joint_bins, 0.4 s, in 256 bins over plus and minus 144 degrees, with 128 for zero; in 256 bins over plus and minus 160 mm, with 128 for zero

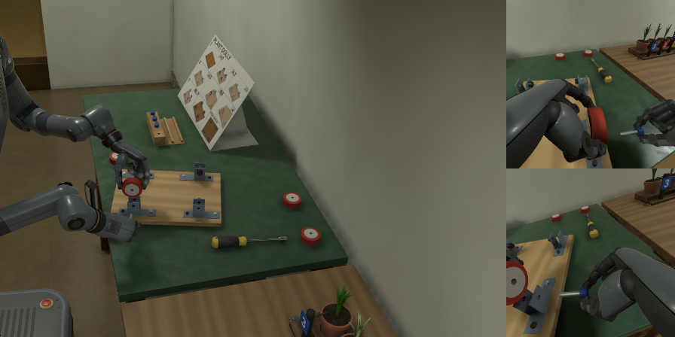R joints -25 13 -13 131 18 -56 54, 451 -172 865, 20 68 -70, 90 -42 -15, 3, tips 16 32 123, 25 59 125, 6 45 63, -14 43 57. L joints 10 22 -45 123 11 -66 70, 470 -54 923, -6 -61 -79, -100 2 6, 33, tips 15 -12 124, 26 -79 125, 6 -45 63, -14 -43 56. Torso joints 685. Base. Camera 428 -1487 2022, 22 78 -58, 97 -21 9

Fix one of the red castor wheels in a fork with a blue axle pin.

129 128 128 128 128 128 128 0 128 128 128 128 128 128 128 128 128 128 128 128 128 128 128 127 129 129 128 48 128 128 128 128 128 128 128 128 128 128 128 128 128 128 128 128
